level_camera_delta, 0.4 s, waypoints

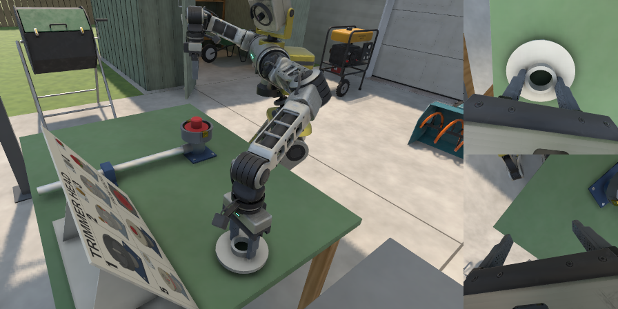R -129 324 1164, 0 100 0, 7 0 -100, 110. L 54 519 455, 0 100 0, -59 0 81, 53. Base. Camera 553, 3 52 85, 100 -6 0

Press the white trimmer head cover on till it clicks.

R500500501 L480460560499499500490 B500500500
